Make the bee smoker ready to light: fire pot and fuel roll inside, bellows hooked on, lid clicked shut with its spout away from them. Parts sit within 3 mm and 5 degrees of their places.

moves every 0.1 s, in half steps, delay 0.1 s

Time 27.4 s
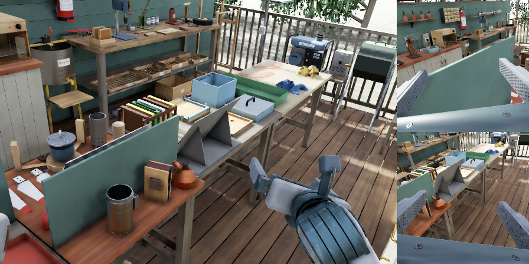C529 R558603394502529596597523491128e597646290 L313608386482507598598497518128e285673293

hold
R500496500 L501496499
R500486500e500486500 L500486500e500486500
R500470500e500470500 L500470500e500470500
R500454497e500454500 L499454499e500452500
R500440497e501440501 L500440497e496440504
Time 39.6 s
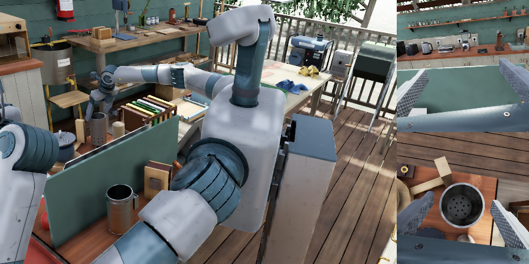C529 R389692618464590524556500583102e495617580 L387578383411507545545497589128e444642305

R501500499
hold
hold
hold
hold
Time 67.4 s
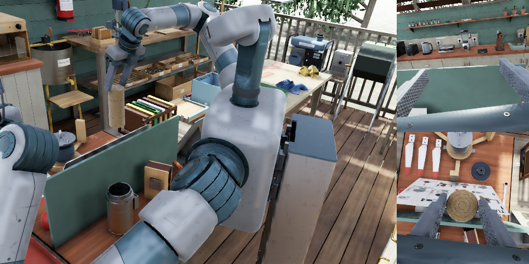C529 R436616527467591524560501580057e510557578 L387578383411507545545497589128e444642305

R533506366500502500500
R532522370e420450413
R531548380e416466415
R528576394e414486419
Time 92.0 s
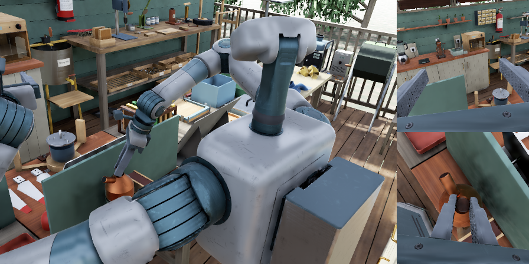C529 R448671478460591490476500597023e534581538 L390578427443507582582497557128e404642331

R503506500
R503512500e494502497
R503518500
R501516499
R504518499
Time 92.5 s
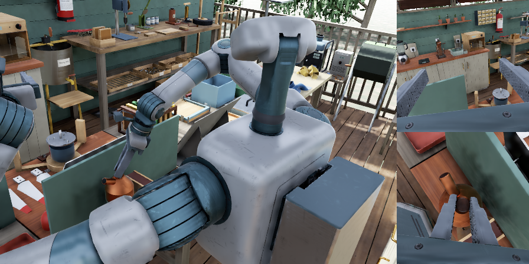C529 R448673478460591490476500597023e533582538 L390578427443507582582497557128e404642331

R504522499
hold
hold
R506514500
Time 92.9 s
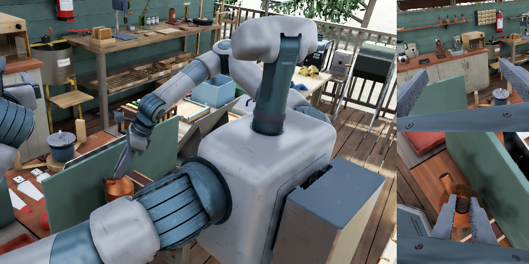C529 R447673478459590490476499597023e534583538 L390578427443507582582497557128e404642331

R506506500
R506500500
R506494500
hold
hold
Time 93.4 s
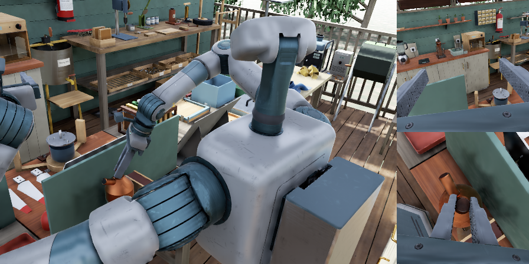C529 R448673478459591490476500597023e534582538 L390578427443507582582497557128e404642331

hold
R504498499
hold
hold
R503498500
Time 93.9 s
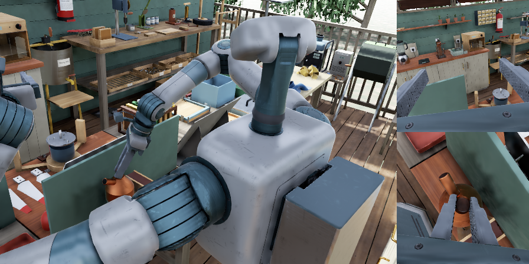C529 R448673478460591490476500597023e533582538 L390578427443507582582497557128e404642331

R503500500500500500525
hold
hold
hold
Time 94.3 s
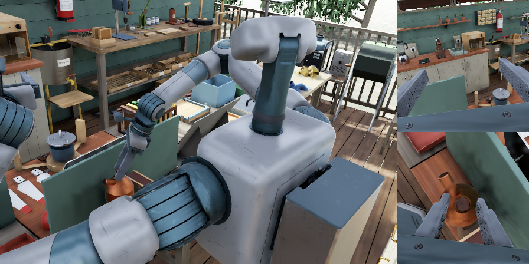C529 R448673478460591490476500597048e534582538 L390578427443507582582497557128e404642331

R503490500
R503466500
R513440496
R540424489e533440499
R568422481e548436503
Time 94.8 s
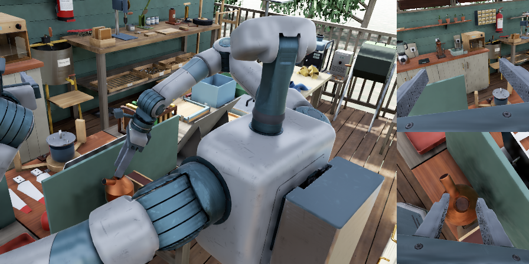C529 R448669478460591490476500597048e535579538 L390578427443507582582497557128e404642331

R589428477e558442507
R589440477
R574456481
R551472486
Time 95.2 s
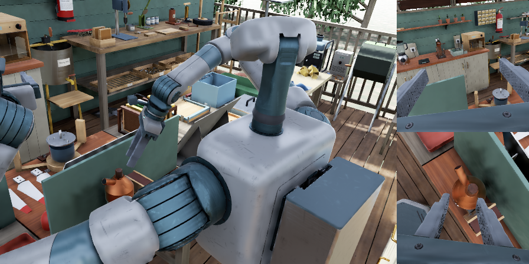C529 R461656474459591491476499597048e544569539 L390578427443507582582497557128e404642331

R528488492
R513496496
hold
hold
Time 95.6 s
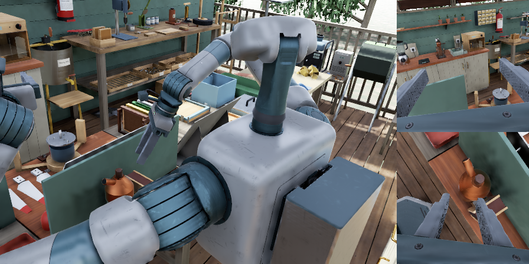C529 R467652473460591490476499597048e548567540 L390578427443507582582497557128e404642331

hold
hold
hold
hold
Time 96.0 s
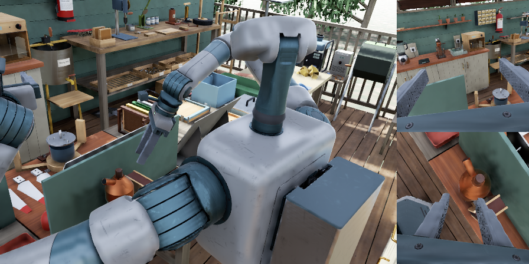C529 R467652473460591490476500597048e548567540 L390578427443507582582497557128e404642331

hold
hold
hold
hold
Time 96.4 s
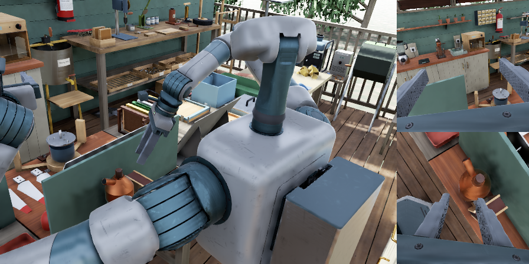C529 R467652473460591490476500597048e548567540 L390578427443507582582497557128e404642331

done
